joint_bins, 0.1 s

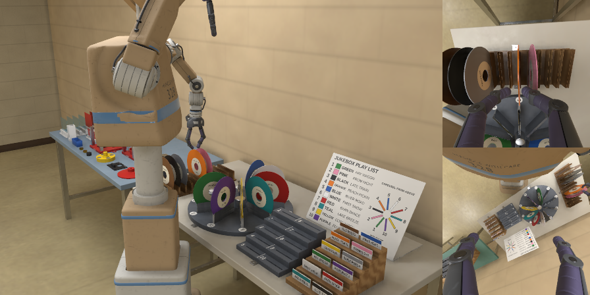R joints 160 -19 -123 51 60 106 -153, 236 57 790, 14 0 -99, 0 100 0, 126, tips 0 -74 146, 0 74 147. L joints 63 91 -116 85 -40 6 -59, 137 623 208, -4 -3 -100, 82 58 -6, 18, tips 0 17 146, 0 -17 147. Torso joints 737. Base. Camera 237 -1470 880, 1 95 -31, 100 -2 -1

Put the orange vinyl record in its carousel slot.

128 128 128 128 128 128 128 255 128 128 128 128 128 128 128 128 128 128 128 128 128 35 128 128 128 128 128 128 128 128 128 128
